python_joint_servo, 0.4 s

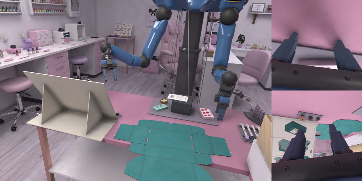R joints 46 17 101 43 -105 -64, 509 -444 153, 55 38 -74, -57 82 0, 50. L joints 1 7 100 2 -107 -90, 475 217 14, 0 -3 -100, 100 1 0, 76. Torso joints 672. Base. Camera 1532 1 546, -89 -24 -39, -28 96 4
right.servo_j([0.798, 0.298, 1.765, 0.751, -1.830, -1.118])
right.gripper.move(0.050)
left.servo_j([0.020, 0.119, 1.747, 0.033, -1.863, -1.571])
left.gripper.move(0.076)
torso.move(0.672)
base.move(0.000, 0.000, 0.000)

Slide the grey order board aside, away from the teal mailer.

right.servo_j([0.800, 0.301, 1.759, 0.752, -1.829, -1.122])
left.servo_j([-0.175, 0.133, 1.728, 0.050, -1.849, -1.381])
